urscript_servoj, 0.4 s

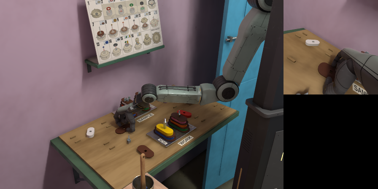R joints -75 10 84 -23 -63 54, 276 541 11, -8 14 -99, 88 48 -1, 27, tips 22 24 130, 22 87 130, 8 53 88, -13 49 78. Torso joints 778. Base. Camera -804 756 777, 85 -25 -46, -29 -96 -2
servoj([-1.3083, 0.1709, 1.4714, -0.3930, -1.1078, 0.9459])
rq_move(196)
set_thumb([0.022, 0.024, 0.130])
set_index([0.022, 0.087, 0.130])
set_middle([0.008, 0.053, 0.088])
set_ring([-0.013, 0.049, 0.078])
set_torso([0.778])
set_base([0.000, 0.000, 0.0000])

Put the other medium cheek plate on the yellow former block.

servoj([-1.3050, 0.1553, 1.5437, -0.3674, -1.1508, 0.8921])
rq_move(230)
set_thumb([0.023, 0.030, 0.127])
set_index([0.023, 0.080, 0.129])
set_middle([0.008, 0.053, 0.084])
set_ring([-0.013, 0.050, 0.074])
set_base([0.000, 0.000, -0.0002])
